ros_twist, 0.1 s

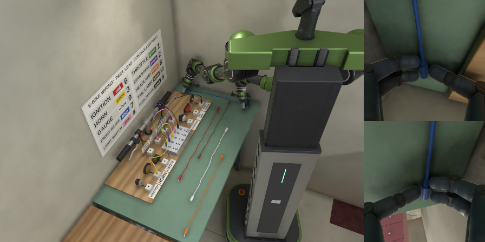R 480 125 -9, 11 -36 -93, 94 -27 21, 11, tips 0 -13 128, 12 15 130, -12 15 131. L 636 556 -8, 31 22 -93, -89 40 -21, 11, tips 0 14 128, 12 -14 131, -12 -14 131. Base. Camera -1013 308 1390, 69 12 -72, 11 -99 -7

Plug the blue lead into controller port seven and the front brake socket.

right_twist: {linear: {x: 0.000, y: 0.000, z: 0.000}, angular: {x: 0.00, y: 0.00, z: 0.00}}
right_gripper: {position: 0.014}
right_thumb: {thumb_x: 0.000, thumb_y: -0.011, thumb_z: 0.014}
right_index: {index_x: 0.000, index_y: 0.000, index_z: 0.000}
right_middle: {middle_x: 0.000, middle_y: 0.000, middle_z: 0.000}
left_twist: {linear: {x: 0.000, y: 0.000, z: 0.000}, angular: {x: 0.00, y: 0.00, z: 0.00}}
left_gripper: {position: 0.014}
left_thumb: {thumb_x: 0.000, thumb_y: 0.009, thumb_z: 0.005}
left_index: {index_x: 0.000, index_y: 0.000, index_z: 0.000}
left_middle: {middle_x: 0.000, middle_y: 0.000, middle_z: 0.000}
cmd_vel: {linear: {x: 0.000, y: 0.000}, angular: {z: 0.00}}
